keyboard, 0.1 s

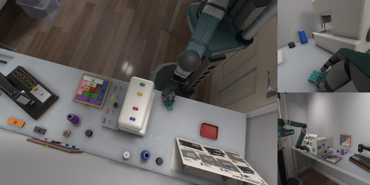R 262 1114 312, 24 66 -71, -95 0 -32, 13, tips 15 27 124, 15 67 126, 6 44 74. Base. Camera 1141, 5 94 33, 100 -5 0

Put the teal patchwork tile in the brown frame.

> x4 thumb 0 4 0 index 0 -5 0
